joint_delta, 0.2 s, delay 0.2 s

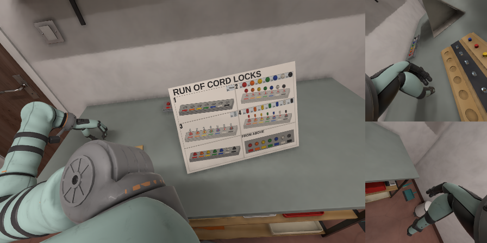R joints 107 83 -68 132 -128 100 -134, 428 -186 278, 0 0 -100, 100 0 0, 81, tips 13 -10 103, 18 89 104, 3 90 105. L joints -53 25 81 96 132 -104 -28, -48 631 76, 0 1 -100, -99 -13 0, 12, tips 12 -27 104, 20 -52 105, 5 -52 105. Torso joints 227. Base. Head 62 39. Camera 105 77 516, 26 68 -68, 88 -46 -13

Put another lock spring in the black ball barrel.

R499500500500500499500500t500500500i500500500 L485368553540540423482501t500501500i500500500m500500500 B500500500 E500500
